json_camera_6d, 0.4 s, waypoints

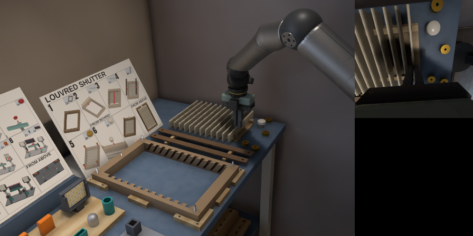R 226 22 1281, 8 89 45, 83 19 -52, 5. Base. Camera 1459, -8 -89 -45
{"arm": {"position": [0.226, 0.022, 1.281], "rotation": [0.550, -0.417, 0.724, 0.831, 0.187, -0.524], "gripper": 0.005}, "base": [0.000, 0.000, 0.000]}

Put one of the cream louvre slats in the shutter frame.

{"arm": {"position": [0.212, -0.018, 1.232], "rotation": [0.547, -0.468, 0.694, 0.837, 0.270, -0.477], "gripper": 0.000}, "base": [0.000, 0.000, 0.000]}
